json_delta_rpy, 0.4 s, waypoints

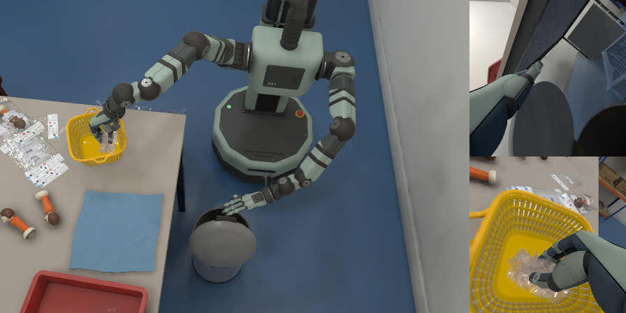R 516 -591 804, 29 10 -95, -13 -98 -15, 17, tips 13 21 105, 18 50 106, 4 51 106, -11 52 103. L 602 -132 527, 27 -50 -83, -37 74 -56, 24, tips 47 -87 63, 23 -121 82, 3 -126 89, -14 -123 80. Camera 1164 -236 1921, -49 5 -87, -6 99 9

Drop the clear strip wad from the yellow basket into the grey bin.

{"right": {"position": {"x": 2.3, "y": 14.2, "z": 66.1}, "rotation": {"roll": -3.9, "pitch": -3.7, "yaw": 1.9}, "grip": 0.00, "thumb": {"thumb_x": -0.8, "thumb_y": 4.2, "thumb_z": -1.2}, "index": {"index_x": 0.1, "index_y": -10.4, "index_z": -1.6}, "middle": {"middle_x": 0.0, "middle_y": -8.8, "middle_z": -0.4}, "ring": {"ring_x": -0.1, "ring_y": -9.0, "ring_z": -0.7}}, "left": {"position": {"x": 0.0, "y": 0.2, "z": -3.5}, "rotation": {"roll": 0.8, "pitch": 0.9, "yaw": 0.0}, "thumb": {"thumb_x": -0.2, "thumb_y": -0.1, "thumb_z": 0.0}, "index": {"index_x": -0.1, "index_y": 0.8, "index_z": 0.5}, "middle": {"middle_x": 0.0, "middle_y": -3.0, "middle_z": -4.0}, "ring": {"ring_x": -3.0, "ring_y": 6.4, "ring_z": 7.5}}}
